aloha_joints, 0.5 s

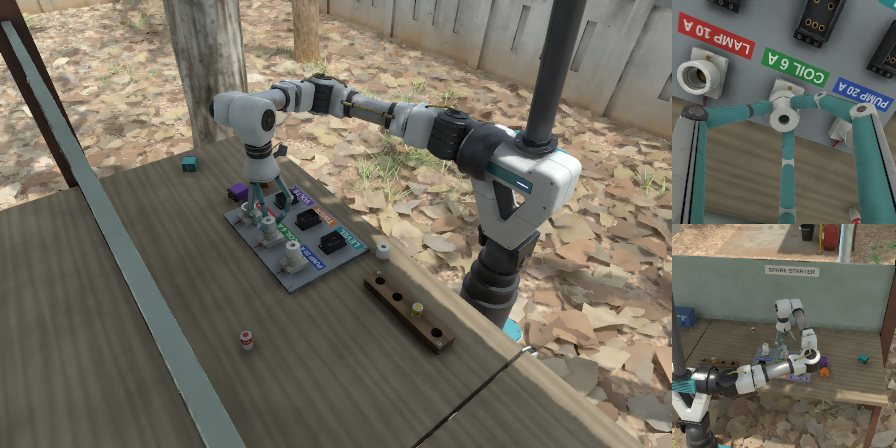R joints 111 69 -85 94 -85 104 125, 540 -372 79, 0 1 -100, 16 99 1, 29, tips 0 -21 198, 20 3 198, -16 16 199. Torso joints 206. Base. Camera 897 378 775, -46 -60 -65, -80 60 1
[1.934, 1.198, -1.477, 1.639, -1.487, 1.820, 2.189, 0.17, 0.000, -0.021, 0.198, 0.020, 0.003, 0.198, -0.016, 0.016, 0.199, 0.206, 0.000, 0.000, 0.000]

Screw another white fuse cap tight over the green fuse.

[1.958, 1.182, -1.456, 1.638, -1.484, 1.835, 2.144, 0.24, 0.000, -0.028, 0.199, 0.027, 0.009, 0.199, -0.023, 0.018, 0.199, 0.206, 0.000, 0.000, 0.000]
